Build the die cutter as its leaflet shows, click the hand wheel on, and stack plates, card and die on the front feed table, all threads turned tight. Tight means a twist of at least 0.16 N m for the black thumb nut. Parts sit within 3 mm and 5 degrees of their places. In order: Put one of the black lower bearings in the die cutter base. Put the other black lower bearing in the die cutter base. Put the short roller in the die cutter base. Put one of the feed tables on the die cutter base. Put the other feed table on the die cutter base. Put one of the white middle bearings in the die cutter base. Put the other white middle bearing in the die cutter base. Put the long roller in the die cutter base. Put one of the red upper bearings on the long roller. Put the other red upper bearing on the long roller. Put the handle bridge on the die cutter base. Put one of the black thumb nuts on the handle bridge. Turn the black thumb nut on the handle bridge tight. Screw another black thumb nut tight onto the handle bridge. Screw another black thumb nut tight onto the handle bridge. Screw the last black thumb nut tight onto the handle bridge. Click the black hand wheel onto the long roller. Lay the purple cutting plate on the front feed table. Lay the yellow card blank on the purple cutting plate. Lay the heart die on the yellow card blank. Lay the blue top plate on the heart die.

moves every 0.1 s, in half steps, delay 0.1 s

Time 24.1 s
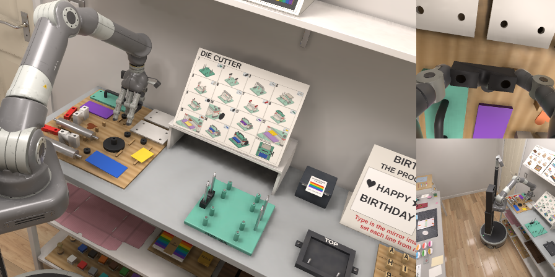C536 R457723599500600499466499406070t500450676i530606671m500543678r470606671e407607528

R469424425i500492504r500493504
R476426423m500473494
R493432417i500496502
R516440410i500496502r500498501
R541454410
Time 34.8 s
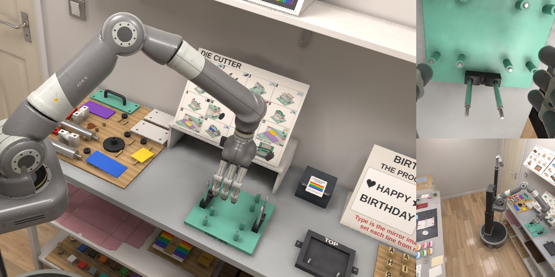C536 R545709491499600494462494408115t500426676i530564678m500565678r470565678e455595495

R397502563t500508499i500487500m500488500r500488500
R399506564496500504500t500509500i500488500m500488500r500488500
R399508561496502504500t500510500i500488500m500488500r500488500
R399508561494502503500t500511500i500502500m500488500r500488500
R397508563494500503500t500511500m500488500r500488500
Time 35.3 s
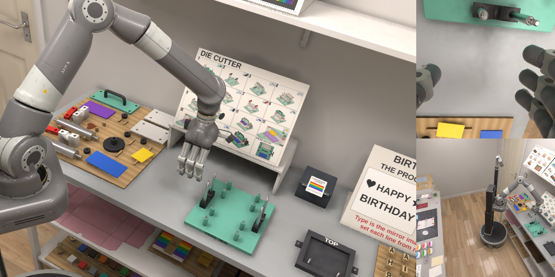C536 R517710508497600491461491409086t500438676i530547678m500547678r470547678e435587501

R396510561496500504500t500511500m500495500r500495500
R397510560496502504500t500511500m500495500r500495500
R400508560t500512500m500496500r500497500
R399508561496502502500t500512500
R399510561494502503500t500501500i500498500m500498500
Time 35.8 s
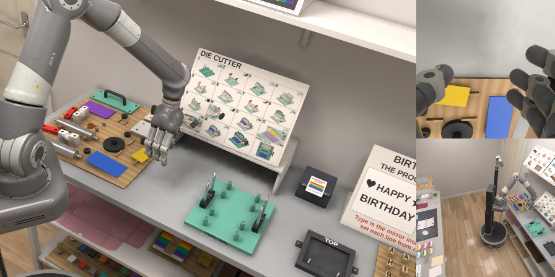C536 R488713525496599487460486409061t500453676i530553678m500537678r470538678e418584504

R399510561496502504500t500506499i500492500m500495499r500495499
R399510561496502504500t500505500m500500499r500499500
R399510561t500505500i500488500m500501500
R399510561497500503500i500488500
R397510560496500504500t500506499i500498500m500497500r500497499
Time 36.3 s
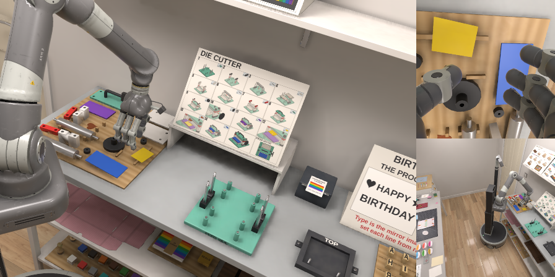C536 R460716543493598483459482411052t500461676i530544678m500536678r470536678e404585507

R399512561497502503500t500501500i500498500m500501500r500501500
R399514561497502503500i500497500m500501500r500501500
R397516560496502502500
R400518560497502503500
R400518560497502503500
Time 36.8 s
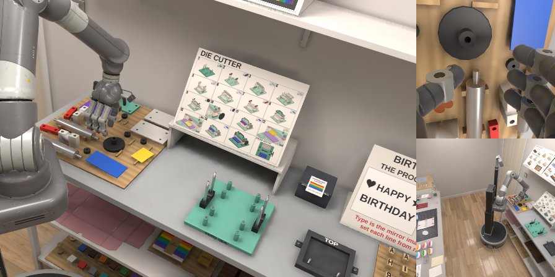C536 R431720560491597479458478412051t500462676i530537678m500536678r470536678e391591513

R404518558497500503500
R411518554497500503500
R436514539
R458508524500502503500
R482502510
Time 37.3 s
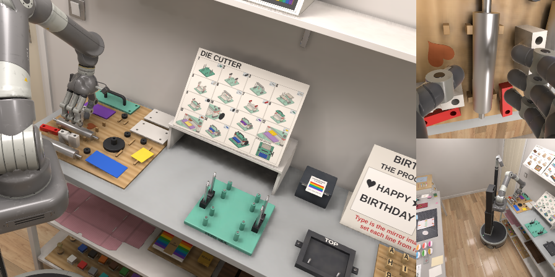C536 R408724574490597476457474413051t500462676i530537678m500537678r470536678e383598519

hold
hold
hold
hold
hold
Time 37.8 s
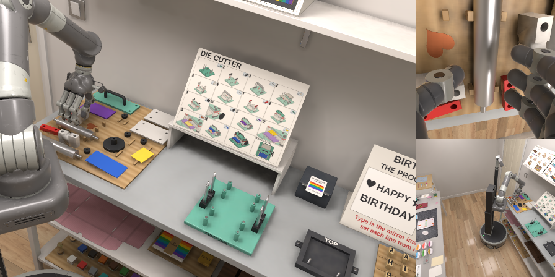C536 R407724575489597477457474414051t500462676i530537678m500537678r470536678e383598519

R501514499500498500500
R501530499
R500544497
R500548494
R498538493
